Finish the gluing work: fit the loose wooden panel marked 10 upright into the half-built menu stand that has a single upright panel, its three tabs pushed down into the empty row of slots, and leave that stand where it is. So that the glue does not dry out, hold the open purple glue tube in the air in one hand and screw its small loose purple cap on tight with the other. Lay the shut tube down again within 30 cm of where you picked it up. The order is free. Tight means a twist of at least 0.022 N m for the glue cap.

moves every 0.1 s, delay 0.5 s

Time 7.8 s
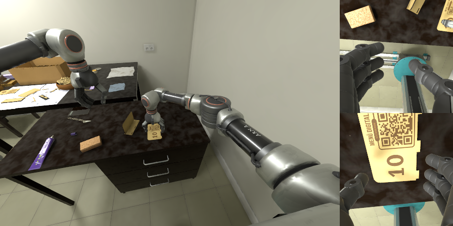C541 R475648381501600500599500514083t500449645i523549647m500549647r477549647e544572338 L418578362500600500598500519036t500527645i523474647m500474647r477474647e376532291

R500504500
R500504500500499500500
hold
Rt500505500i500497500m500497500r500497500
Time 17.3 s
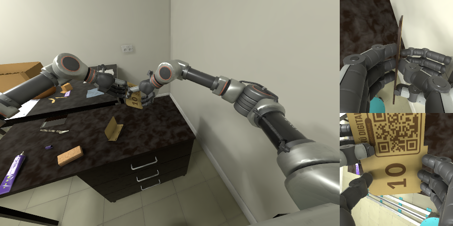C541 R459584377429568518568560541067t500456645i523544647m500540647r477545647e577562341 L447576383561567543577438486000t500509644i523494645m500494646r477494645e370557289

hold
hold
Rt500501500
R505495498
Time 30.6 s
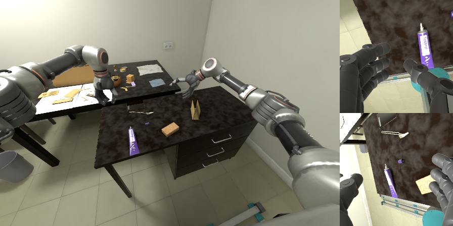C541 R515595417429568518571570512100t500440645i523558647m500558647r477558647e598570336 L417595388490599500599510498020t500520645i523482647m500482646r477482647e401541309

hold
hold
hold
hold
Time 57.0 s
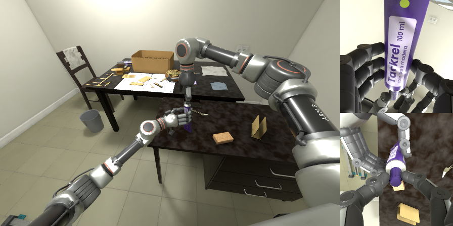C541 R524587380509599490496511599015t500482644i523599633m500514646r477598633e586541339 L524605377583498556445516582034t500528645i523476647m500476647r477477647e422624284

Ri500501499m500492498r500495503
hold
R500500500500503499500r500495503
R500500500502522497500
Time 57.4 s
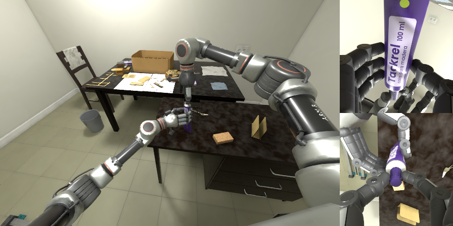C541 R524587380509599490496511599014t500483645i523593637m500514646r477593637e586541339 L524605377583498556445516582034t500528645i523476647m500476647r477477647e422624284

R500500500504541495500
R500500499505550495500
R500500499505552495500t500506498i500503498m500491497r500498501
R500500500505552495500i500502498m500490496r500497501e501495499
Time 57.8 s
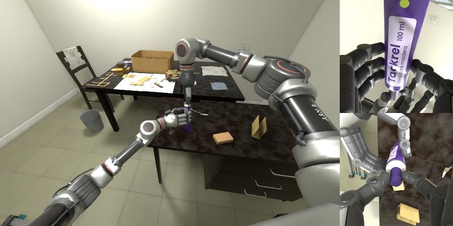C541 R524587380509599490496511599014t500483645i523588640m500514647r477587641e586541339 L524605377583498556445516582034t500528645i523476647m500476647r477477647e422624284

R500500500505552494500i500502499r500496502
R500500499505552494500r500496502
R500500499505552495500
R500500500505552495500
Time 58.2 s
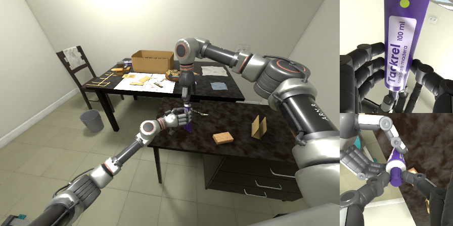C541 R524587380510599490546505589014t500483645i523588641m500514647r477584642e586540339 L524605377583498556445516582034t500528645i523476647m500476647r477477647e422624284

R500500500505551495500
R499500500505551495500
R500500499504552495500
R500500499504552495500
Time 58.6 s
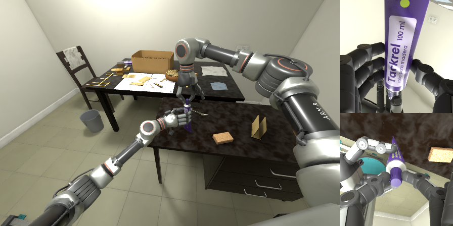C541 R524587380510599490595494530013t500483645i523587641m500514646r477580644e586539339 L524605377583498556445516582034t500528645i523476647m500476647r477477647e422624284

R500500500505552494500
R499500500505552494500e499494499
R499500500505552494500
R500500500505552495500
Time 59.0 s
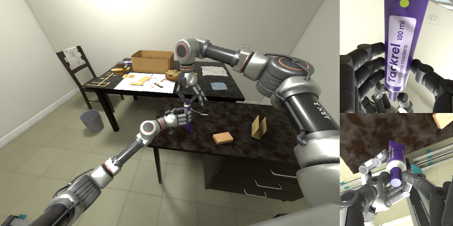C541 R524587380509599490587487453013t500483645i523588640m500514646r477579645e586538338 L524605377583498556445516582034t500528645i523476647m500477647r477477647e422624284

R500500500505552495500
R500500500505552495500
R499500500505552494500
R499500500505552494500
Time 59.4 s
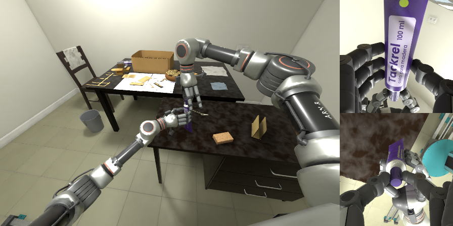C541 R524587380509599490527487404013t500483645i523588640m500514647r477579645e586537338 L524605377583498556445516582034t500528645i523476647m500477647r477477647e422624284

R499500501505551495500
R500500501505551495500e499494499
R501500500505552495500
R500500500505552495500
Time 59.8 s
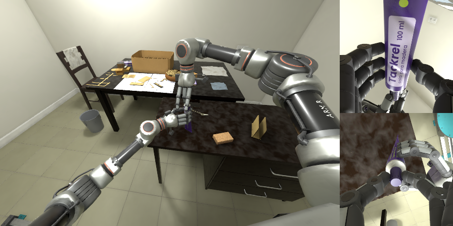C541 R523587380509599490450496414013t500483645i523588640m500514647r477579645e586536338 L524605377583498556445516582034t500528645i523476647m500477647r477477647e422624284

R500500500504548495500
R500500501503530497500
R500500501501511499500
hold
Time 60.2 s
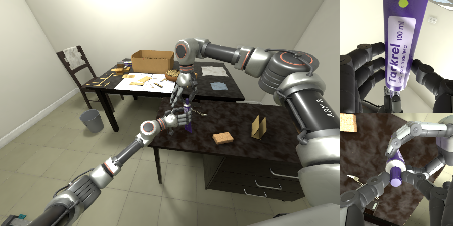C541 R523588380510599490404507474014t500483645i523588640m500514646r477579645e585534338 L524605377583498556445516582034t500529645i523476647m500477647r477478647e422624284

hold
Rt500505498i500500499m500493498r500499500
Rt500502499m500498499 Lt500490498i500507498m500505498r500504498
Rt500499500m500501500r500501500
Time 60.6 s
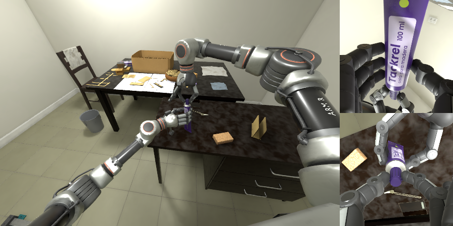C541 R523588380510599490408513538013t500483645i523588640m500514646r477579645e585533337 L524605377583498556445516582034t500529645i523476647m500477647r477477647e422624284

Rt500499500m500501500r500501500
Rt500498500i500504498m500502500
Rt500498500m500502500
Rt500495500i500507496m500506500r500504498
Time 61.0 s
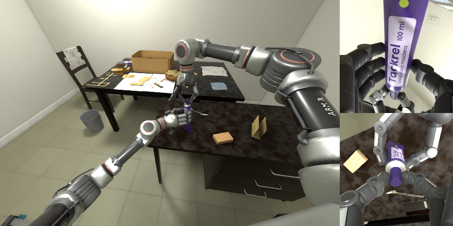C541 R523588380510599490409513540014t500482645i523587641m500514647r477578645e585533337 L524605377583498556445516582034t500529645i523476647m500477647r477477647e422624284

Rt500495500i500510493r500513492
Rt500497500i500510492r500514492
Ri500506495r500513491
R500500499500496501500i500504497r500512491
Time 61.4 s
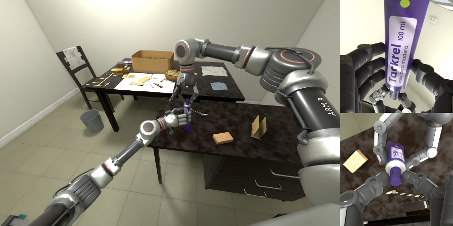C541 R523588380510599490409513540018t500480645i523586642m500516647r477579645e585533337 L524605377583498556445516582034t500529645i523477646m500477646r477478647e422624284

R500500499498477503500i500505496r500509493
R500500500496457504500i500505496r500507495
R500500500495449505500i500504497
R500500500495447505500i500504497r500501499
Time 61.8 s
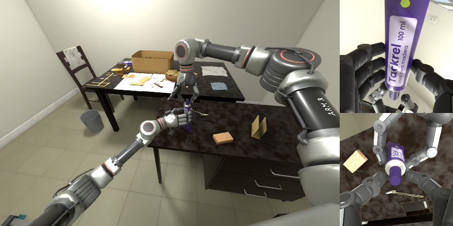C541 R523588380510599490409513540027t500476645i523594636m500521647r477591638e585533337 L524605377583498556445516582034t500529645i523477646m500477646r477477647e422624284

R500500500495446506500i500504497
R500500500495446506500i500504496
R501500500495447505500r500502498
R500500499495447505500r500503497
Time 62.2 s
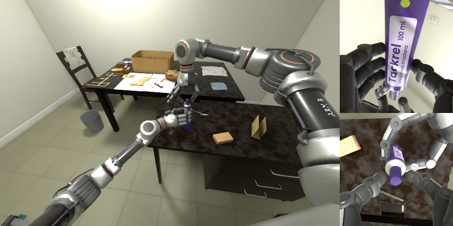C541 R523588380509599490400509497028t500476645i523596635m500522647r477602630e585534338 L524605377583498556445516582034t500529645i523477646m500477646r477477647e422624284

R500500499495447506500e499500501
R500500500495446506500
R500500500495446506500
R500500500495447505500
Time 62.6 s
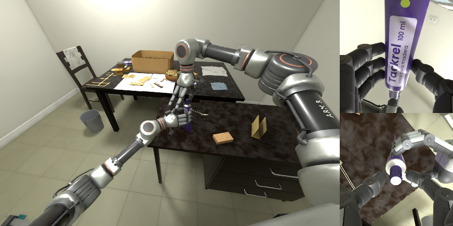C541 R523588380509599490434498425028t500476645i523600631m500522647r477600631e586536338 L524605377583498556445516582034t500529645i523477646m500477646r477477647e422624284

R500500500495447505500
R500500500495446506500
R500500500495446506500
R500500500495447506500
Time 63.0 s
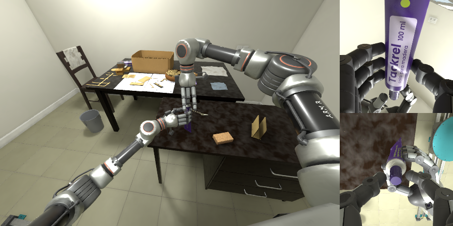C541 R524588380509599489510489401028t500476645i523602629m500522647r477601631e586537338 L524605377583498556445516582034t500529645i523477646m500477646r477477647e422624284

R500500500495447506500
R500500500495447506500
R500500500495446506500
R500500500496446505500e499497500
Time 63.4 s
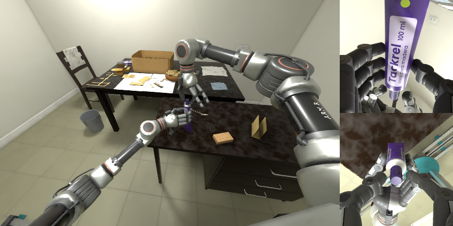C541 R524588380509599489579486441028t500476645i523602629m500522647r477601631e586538338 L524605377583498556445516582034t500529645i523477646m500477646r477477647e422624284

R500500500496447505500
R500499500495447506500
R500500501494446506500
R500500501495450505500
